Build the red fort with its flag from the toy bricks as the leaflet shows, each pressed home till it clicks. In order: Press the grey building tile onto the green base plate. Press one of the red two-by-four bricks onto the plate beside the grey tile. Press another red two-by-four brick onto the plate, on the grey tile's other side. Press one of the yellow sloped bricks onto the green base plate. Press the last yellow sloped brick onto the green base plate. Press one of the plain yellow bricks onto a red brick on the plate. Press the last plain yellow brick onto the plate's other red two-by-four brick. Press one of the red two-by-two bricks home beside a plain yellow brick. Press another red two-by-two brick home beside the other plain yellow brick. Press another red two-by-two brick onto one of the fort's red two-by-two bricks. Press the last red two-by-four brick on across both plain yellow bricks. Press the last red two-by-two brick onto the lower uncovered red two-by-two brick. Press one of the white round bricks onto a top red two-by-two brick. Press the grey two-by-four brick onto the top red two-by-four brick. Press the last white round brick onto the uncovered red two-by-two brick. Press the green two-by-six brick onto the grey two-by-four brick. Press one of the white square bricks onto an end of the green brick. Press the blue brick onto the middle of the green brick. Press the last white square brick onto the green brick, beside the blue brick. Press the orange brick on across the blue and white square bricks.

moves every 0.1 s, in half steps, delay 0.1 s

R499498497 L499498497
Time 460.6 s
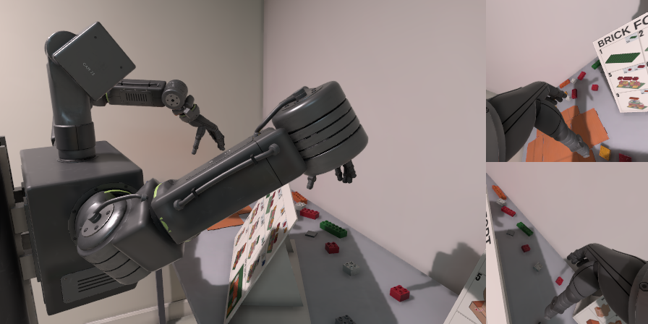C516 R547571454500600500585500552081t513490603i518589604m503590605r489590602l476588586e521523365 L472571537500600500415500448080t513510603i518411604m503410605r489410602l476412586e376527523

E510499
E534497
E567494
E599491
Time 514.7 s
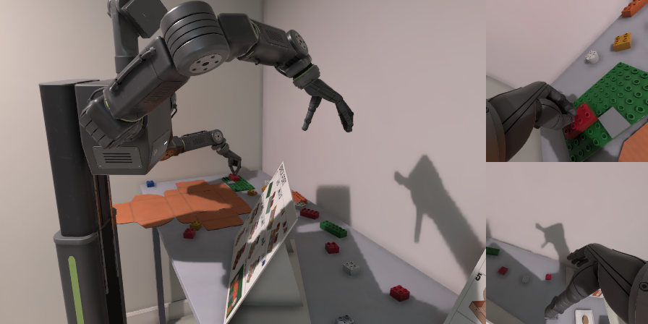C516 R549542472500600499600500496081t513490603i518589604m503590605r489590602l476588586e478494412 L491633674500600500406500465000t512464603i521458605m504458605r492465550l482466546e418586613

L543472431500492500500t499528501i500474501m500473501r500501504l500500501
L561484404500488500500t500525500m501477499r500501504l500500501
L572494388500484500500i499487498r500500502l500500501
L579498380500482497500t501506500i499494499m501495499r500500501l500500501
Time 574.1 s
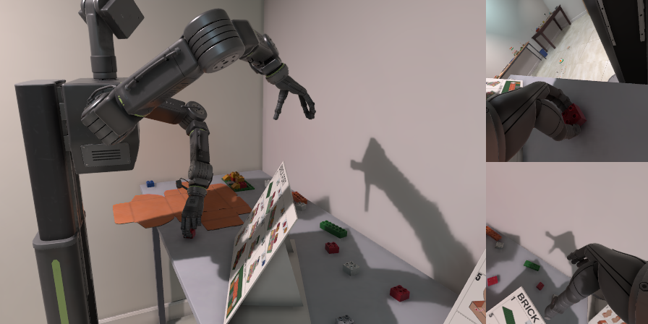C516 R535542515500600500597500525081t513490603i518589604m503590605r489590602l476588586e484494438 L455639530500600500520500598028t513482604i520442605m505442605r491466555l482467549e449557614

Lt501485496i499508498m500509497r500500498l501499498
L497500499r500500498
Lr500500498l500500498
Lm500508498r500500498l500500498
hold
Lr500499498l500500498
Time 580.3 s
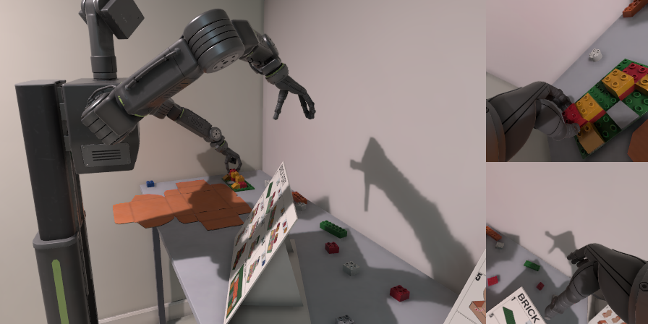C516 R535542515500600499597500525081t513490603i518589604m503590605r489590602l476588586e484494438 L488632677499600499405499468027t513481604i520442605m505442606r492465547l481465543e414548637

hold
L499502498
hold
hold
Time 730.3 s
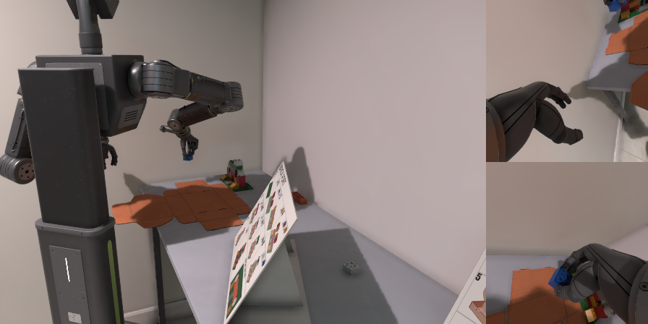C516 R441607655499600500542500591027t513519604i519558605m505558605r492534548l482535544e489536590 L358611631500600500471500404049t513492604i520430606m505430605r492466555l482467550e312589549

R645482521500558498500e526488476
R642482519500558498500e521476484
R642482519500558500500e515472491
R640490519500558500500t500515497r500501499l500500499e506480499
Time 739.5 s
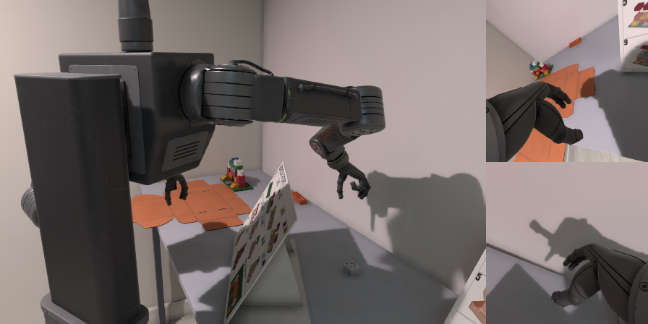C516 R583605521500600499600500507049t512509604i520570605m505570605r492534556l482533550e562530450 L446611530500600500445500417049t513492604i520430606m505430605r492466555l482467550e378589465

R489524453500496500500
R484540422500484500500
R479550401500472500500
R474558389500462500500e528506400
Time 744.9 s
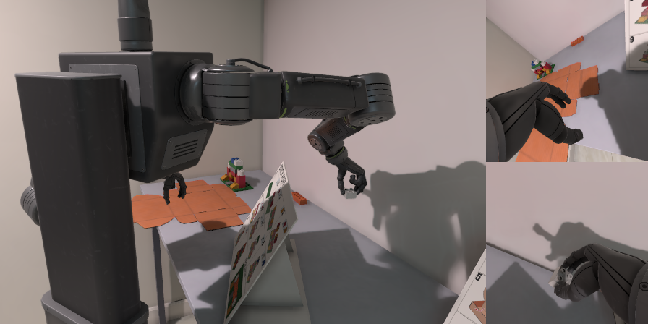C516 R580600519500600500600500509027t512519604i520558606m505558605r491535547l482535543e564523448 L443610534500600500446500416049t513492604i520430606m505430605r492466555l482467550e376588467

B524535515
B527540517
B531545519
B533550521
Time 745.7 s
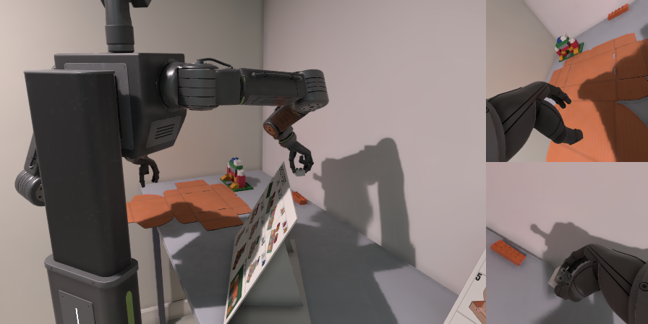C516 R548600578500600500598500521027t512519604i520558606m505558605r491535547l482535543e543523502 L411611577500600500456500410049t513492604i520430606m505430605r492466555l482467550e354588500

B539559526
B538557525
B537556524
B535553523
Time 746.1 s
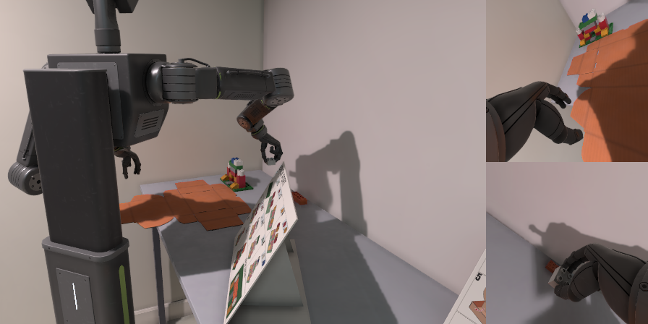C516 R525600614500600500596500528027t512519604i520558606m505558605r491535547l482535543e525523537 L388611602500600500463500407049t513492604i520430606m505430605r492466555l482467550e337588521

B533549521
B530544519
B526539517
B522533514
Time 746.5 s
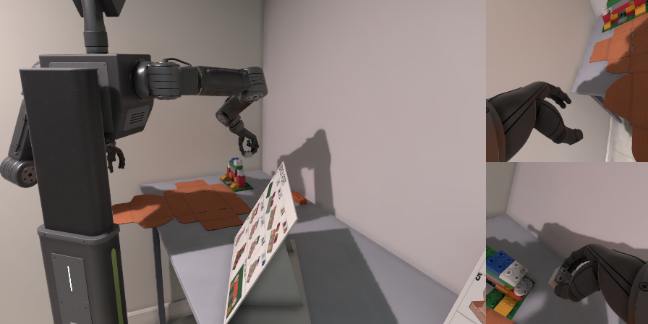C516 R503600642500600500594500534027t512519604i520558606m505558605r491535547l482535543e508523566 L367611622500600500469500405049t513492604i520430606m505430605r492466555l482467550e321588538

B518527511
B514520508
B509512506
B504505503
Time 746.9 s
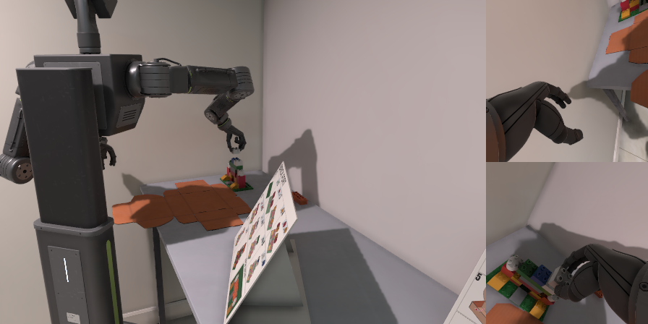C516 R491600656501600500593499537027t512519604i520558606m505558605r491535547l482535543e497523582 L356611631500600500472500404049t513492604i520430606m505430605r492466555l482467550e311588547

hold
hold
hold
Rt500515497r500501499
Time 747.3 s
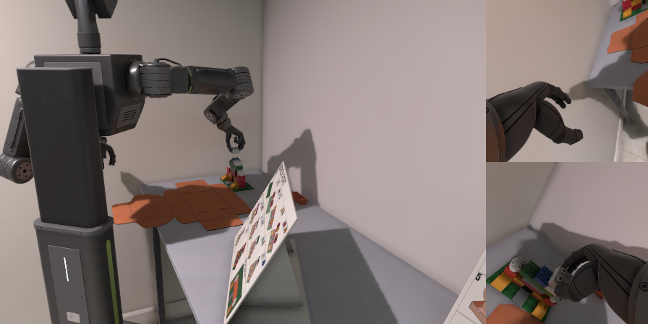C516 R491600656500600500593500537027t512519604i520558606m505558605r491535547l482535543e496523584 L356610631500600500472500404049t513492604i520430606m505430605r492466555l482467550e310588548

hold
hold
hold
hold
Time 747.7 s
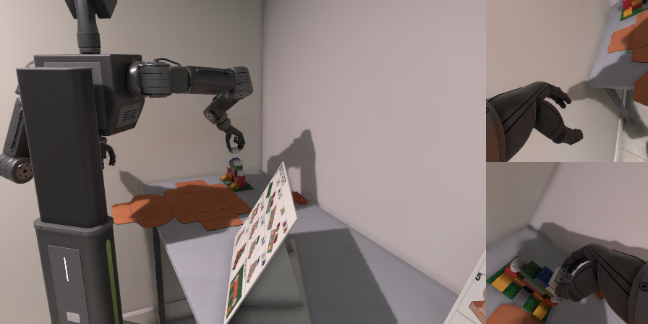C516 R491600657500600500593500538027t511519605i520558606m505558605r491536547l482535543e496523584 L356611632500600500472500404049t513492604i520430606m505430605r492466555l482467550e311588549

R496506518t502516496
R491514541
R487528565
R486538573500502500500
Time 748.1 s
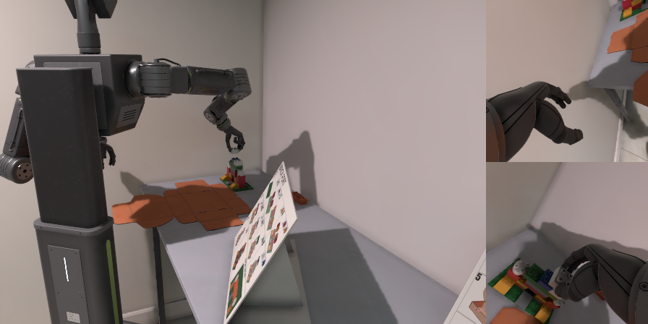C516 R491601660500600500593500537027t511519605i520558606m505558605r491536547l482535543e494524586 L356610631500600500472500404049t513492604i520430606m505430605r492466555l482467550e311588549

R489546559
R493546535
R495532514
hold
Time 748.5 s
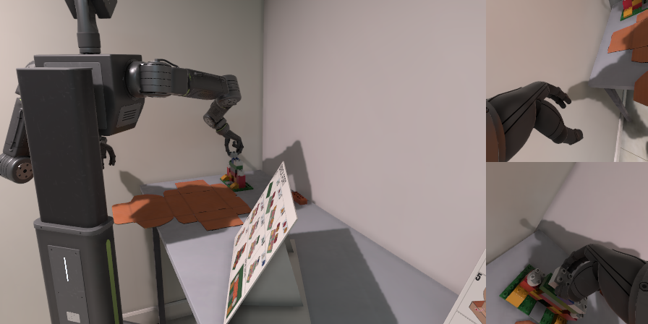C516 R489609670500600499593500537027t511519605i520558606m505558605r491536547l482535543e485530594 L356611632500600500472500404049t513492604i520430606m505430605r492466555l482467550e311588549

Rt503516496
hold
hold
R502504496500504500500
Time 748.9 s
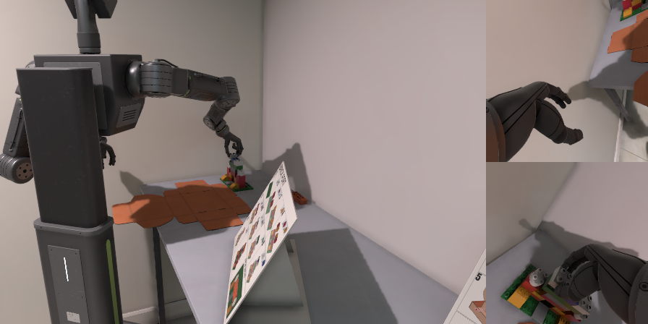C516 R489610670500600500593500537027t512519605i520558606m505558605r491536547l482535543e484532595 L356611632500600500472500404049t513492604i520430606m505430605r492466555l482467550e310588548

R503506492500506500500
R501508492500506500500
R499506494
R500506496
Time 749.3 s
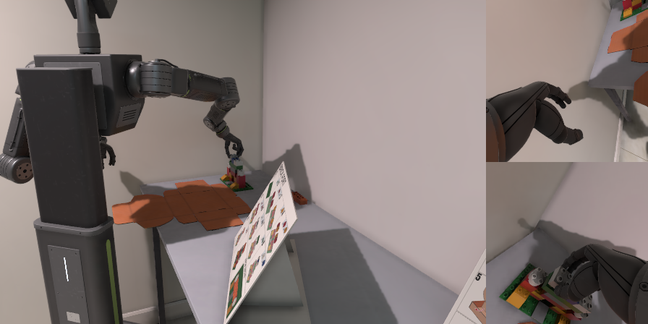C516 R489611669500600500594500534027t512519605i520558606m505558605r491536547l482535543e484533595 L356611632500600500472500404049t513492604i520430606m505430605r492466555l482467550e310588549

R500506498
R500506498
hold
R500504498
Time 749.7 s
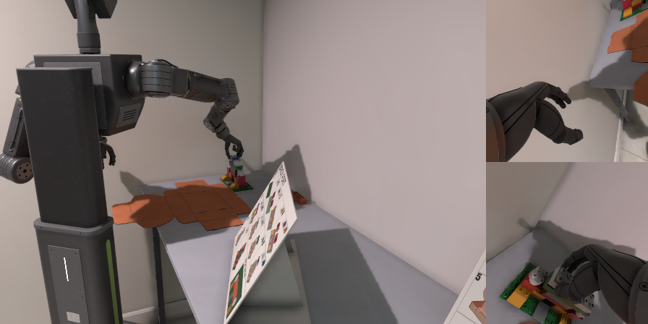C516 R489612669500600500594500534027t512519605i520558606m505558605r491536547l482535543e483533595 L356611632500600500472500404049t513492604i520430606m505430605r492466555l482467550e310588549

R500506496
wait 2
R500502498
R500498498
R500494498
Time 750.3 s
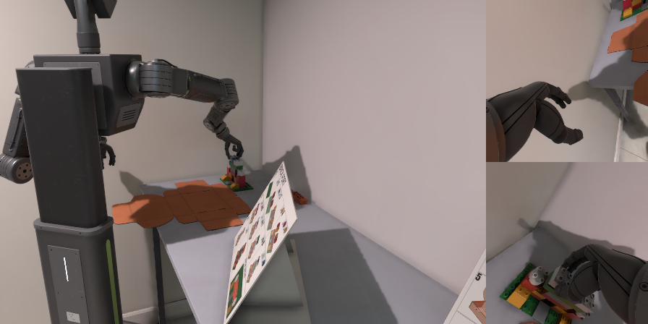C516 R489613669500600500594500534027t512519604i520558606m505558605r491536547l482535543e483534595 L356611632500600500472500404049t513492604i520430606m505430605r492466555l482467550e311588549

R500492498
Re498490504
hold
hold
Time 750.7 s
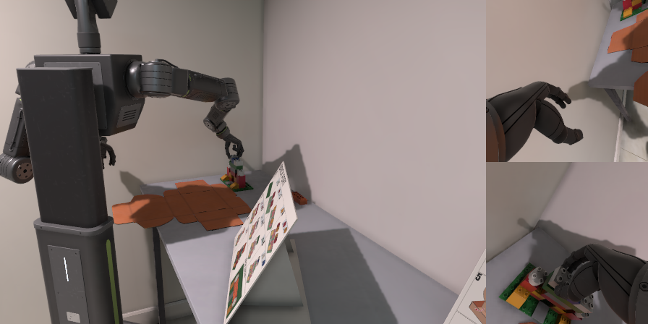C516 R490612669500600500594500534027t512519604i520558606m505558605r491536547l482535543e483533595 L356611632500600500472500404049t513492604i520430606m505430605r492466555l482467550e311588549

hold
hold
R500498496498498498500
R498500496498496496500
hold
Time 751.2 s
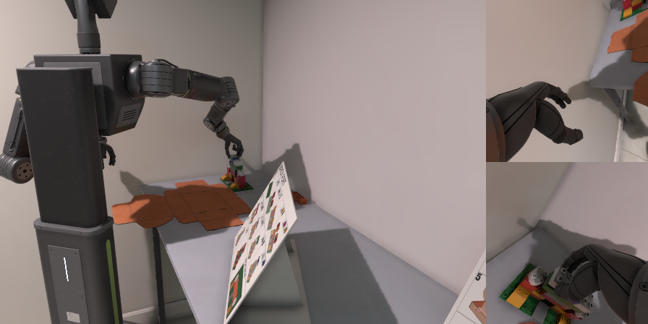C516 R489612669500600500594500534027t512519604i520558606m505558605r491536547l482535543e483532596 L356611632500600500472500404049t513492604i520430606m505430605r492466555l482467550e310588549

R498502498
R500502498
R500504498
R500504498
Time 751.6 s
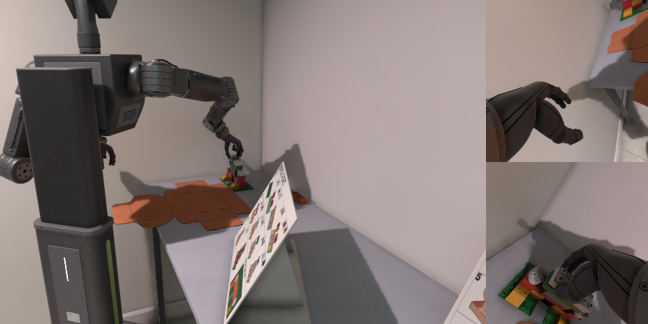C516 R489612669502600499594499535027t512519604i520558606m505558605r491536547l482535543e483532596 L356611632500600500472500404049t513492604i520430606m505430605r492466555l482467550e310588549

R500504498
hold
hold
R500500498
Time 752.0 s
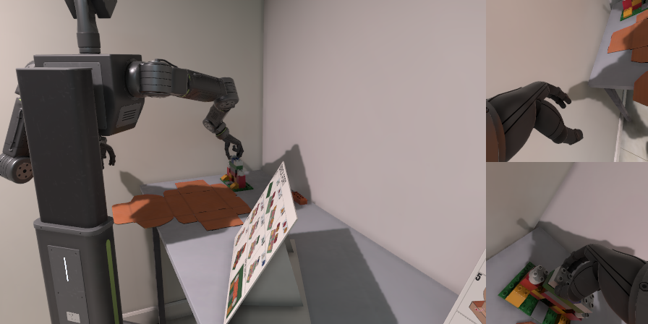C516 R489613669502600499594499535027t512519604i520558606m505558605r491536547l482535543e483533596 L356611631500600500472500404049t513492604i520430606m505430605r492466555l482467550e310588549

R500496498
R500494498
R500490498
hold
hold
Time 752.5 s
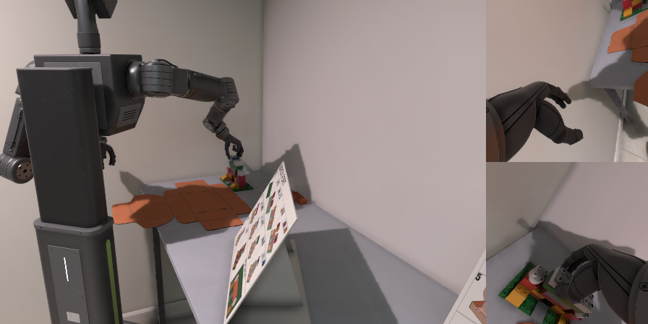C516 R489612669502600499594499535027t512519604i520558606m505558605r491536547l482535543e483532596 L356611632500600500472500404049t513492604i520430606m505430605r492466555l482467550e311588549

hold
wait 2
R500500498
hold
R500502498
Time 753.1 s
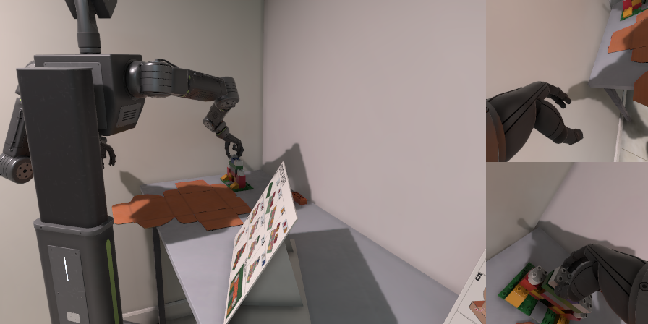C516 R489612669502600499594499535027t512519604i520558606m505558605r491536547l482535543e483532596 L356611632500600500472500404049t513492604i520430606m505430605r492466555l482467550e310588549

R500502498
R500504498
R500504498
R500504498
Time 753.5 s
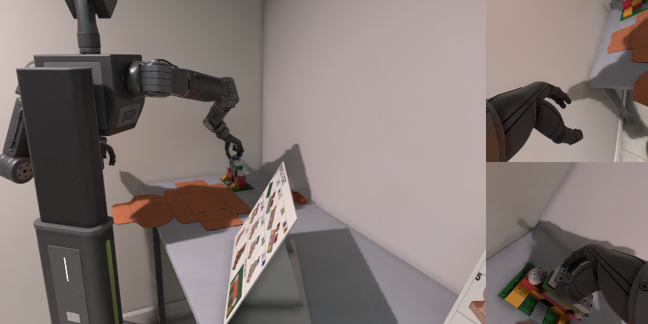C516 R490612669502600499594499535027t512519604i520558606m505558605r491536547l482535543e483533596 L356611632500600500472500404049t513492604i520430606m505430605r492466555l482467550e310588549

R500504498
hold
hold
R500500498
R500496498
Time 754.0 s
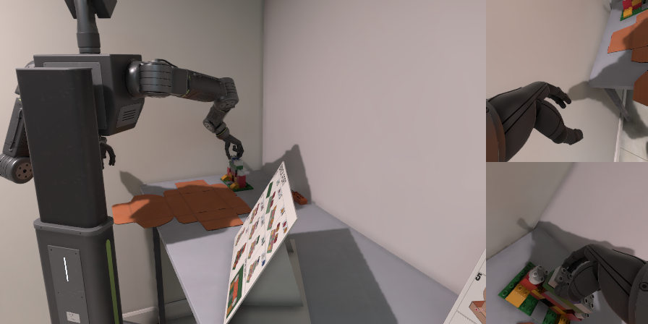C516 R490613669502600499594499535027t512519604i520558606m505558605r491536547l482535543e483533596 L356611631500600500472500404049t513492604i520430606m505430605r492466555l482467550e311588549

R500494498
R500492498
hold
R500492496
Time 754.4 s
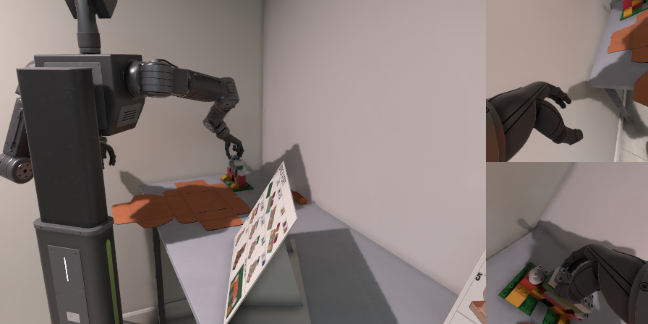C516 R490612669502600499594499535027t512519604i520558606m505558605r491536547l482535543e483533596 L356611632500600500472500404049t513492604i520430606m505430605r492466555l482467550e311588549

hold
hold
R498498498
hold
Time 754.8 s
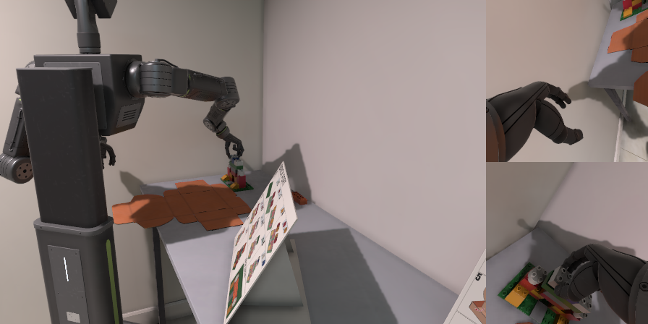C516 R490612669502600499594499535027t513519605i520558606m505558605r491536547l482535543e483532595 L356611632500600500472500404049t513492604i520430606m505430605r492466555l482467550e310588549

R498498498500502498500
R500500498498502498500
hold
R502502500498500500500
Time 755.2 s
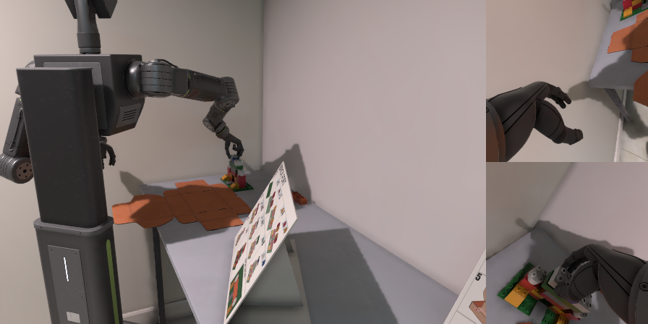C516 R490612669502600498594498535027t512519605i520558606m505558605r491536547l482535543e483532596 L356611632500600500472500404049t513492604i520430606m505430605r492466555l482467550e310588549

R500504500
R500504498
R498504498
R498504498
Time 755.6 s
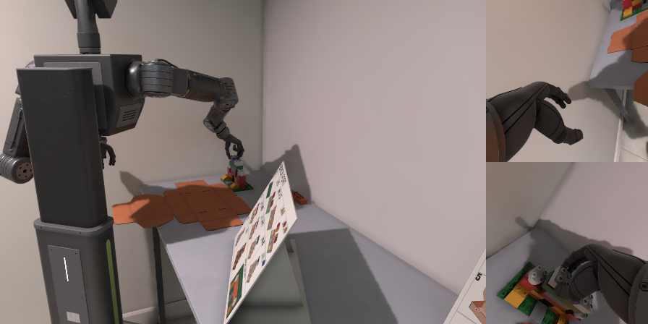C516 R490612669502600498594499535027t512519604i520558606m505558605r491536547l482535543e482533596 L356611632500600500472500404049t513492604i520430606m505430605r492466555l482467550e310588549

R498504498
hold
R500504498
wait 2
R500506498t502519495i499489497m499491497
R500508498t503531488i498483494m499485493r500500501l500500501
R500512498t505538482i497479492m499481491
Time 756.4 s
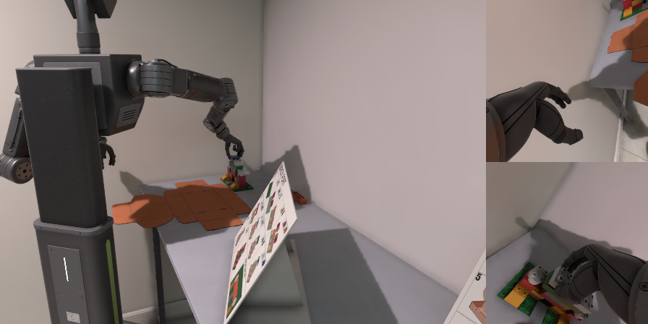C516 R490613669502600498594499535027t512519604i520558606m505558605r491536547l482535543e482533596 L356611631500600500472500404049t513492604i520430606m505430605r492466555l482467550e311588549

R500516496t505539482i497479492
R500520496i497478492m500481492l500500499
R500522496r500501499
R500524498t506539481m499481492
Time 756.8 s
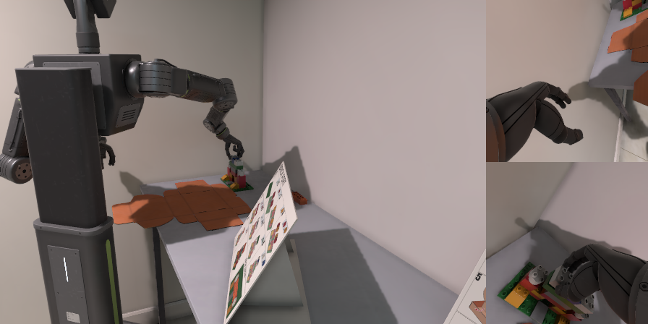C516 R490613669502600498594499535025t512520604i520557605m505558604r491536548l482535543e482534596 L355610631500600500472500404049t513492604i520430606m505430605r492466555l482467550e311588549

hold
hold
hold
R502510498t504531488i498483495m500485495
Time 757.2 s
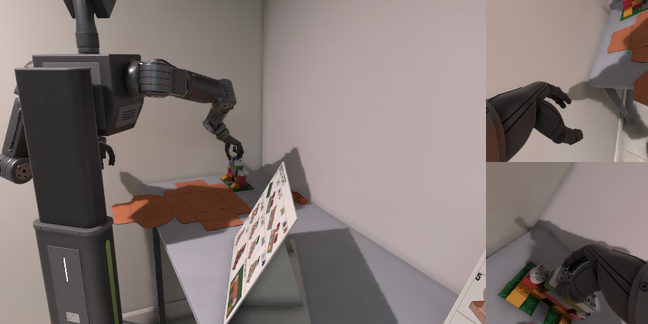C516 R490614669502600498594499535025t511520604i520557605m505558604r491537547l481535542e481535597 L355611631500600500472500404049t513492604i520430606m505430605r492466555l482467550e311588549

R502504498t501511498i499494499m500495499
R502502498t500499500i500501500m500501500
R500500498t500499500i500501500
R500498496t500499500i500502500m500502500
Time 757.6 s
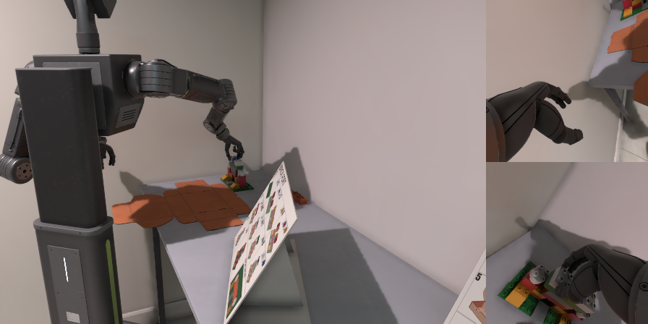C516 R490614669502600498594499535028t511517604i520558605m505559605r491537547l481535542e482534596 L356611632500600500472500404049t513492604i520430606m505430605r492466555l482467550e311589549

R500492496m500501500
R501470494t501497500i500504500m500504500
R507448489t501492500i500508500m500509501r500498502l500499503
R529442467t501493500r500499503e546458470
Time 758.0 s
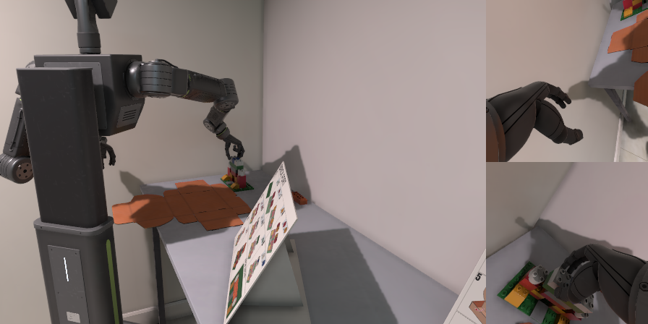C516 R490612669502600498594499535033t512515604i520561606m505561605r492537547l481535542e483534596 L356611632500600500472500404049t513492604i520430606m505430605r492466555l482467550e311588549

R555452441500502500500t501496500m500505500r500499504l501498505e564458446
R579480419r500499503l501499502e570468432
R588506406500504502500t500501500r500498504l501498503
R592524404t500501500
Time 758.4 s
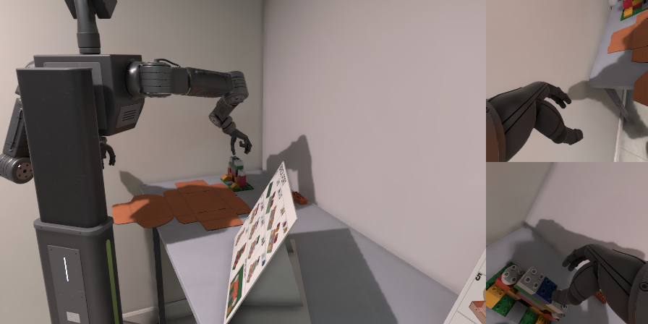C516 R499605660502600498594498534045t513510604i520567606m505568605r492535551l482533547e492527589 L356610632500600500472500404049t513492604i520430606m505430605r492466555l482467550e310589549

R594534402500504502500r500499503
R594536402l500500501
R594534402502504500500e542500422
R592534402r500501501
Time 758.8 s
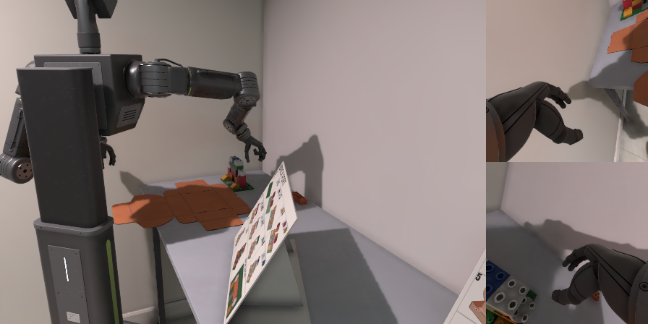C516 R515611644501600498595499532044t513511604i520567606m505568605r492533554l482532549e501527575 L356611632500600500472500404049t513492604i520430606m505430605r492466555l482467550e310588549

R592536402502504500500l500501501
R592536402
R592536404500504500500
R594534404
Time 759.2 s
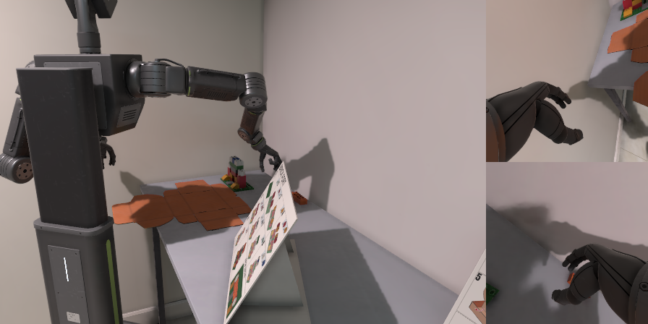C516 R530617629501600499595499531044t513511604i520567606m505568605r492534555l482533550e507528562 L356610631500600500472500404049t513492604i520430606m505430605r492466555l482467550e310588549

R592534404500504500500
R590536406e508504453
R583538413502502500500
R563542432502502500500
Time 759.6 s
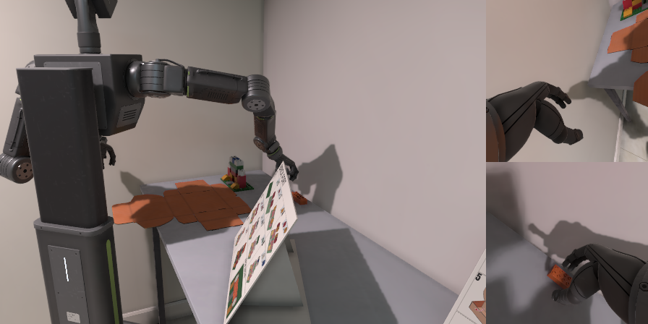C516 R545623613501600499596500529044t513511604i520567606m505568605r492534555l482533550e509529552 L356610631500600500472500404049t513492604i520430606m505430605r492466555l482467550e311588549

R540544454
R520532476
hold
hold
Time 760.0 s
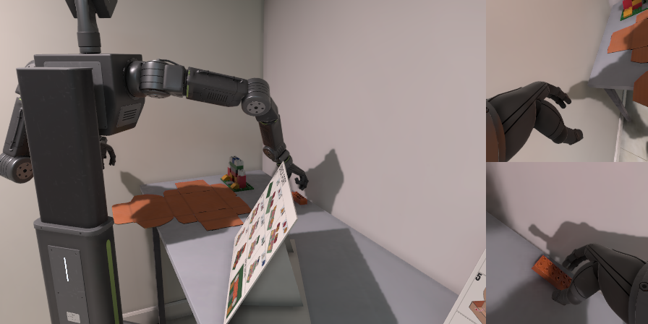C516 R553630606500600500596500528044t513511604i520567606m505568605r492534555l482533550e509532550 L356611632500600500472500404049t513492604i520430606m505430605r492466555l482467550e311588549

hold
R498498498
hold
R506506503t500505500i499495500m500495500
R521520512
R528536518500498500500t500505500i500495500
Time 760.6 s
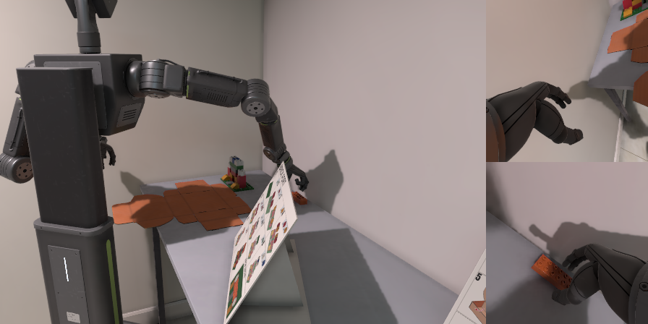C516 R553630606500600500596500528043t513511605i520567606m505567605r492534555l482533550e509533551 L356610631500600500472500404049t513492604i520430606m505430605r492466555l482467550e311588549

R521548514t500504500i500494500m500496500
R511544509t500504500i500494500m500496500
Rt500504500i500494500m500496500
Rt500504500i500499500m500496500
